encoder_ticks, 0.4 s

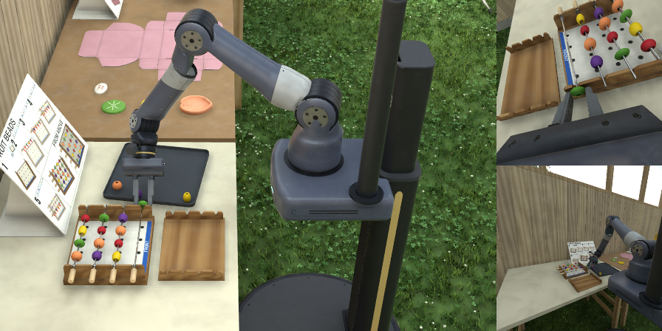R joints 13 67 80 52 59 -142, 530 43 56, 0 70 -72, 100 -1 0, 26. Torso joints 590. Base. Camera 316 1633 1376, -4 -80 -60, -100 3 2
2202,2810,2958,2643,2719,437,26,590,0,0,2048

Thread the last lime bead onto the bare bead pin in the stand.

2175,2750,2993,2605,2682,495,0,590,0,0,2048
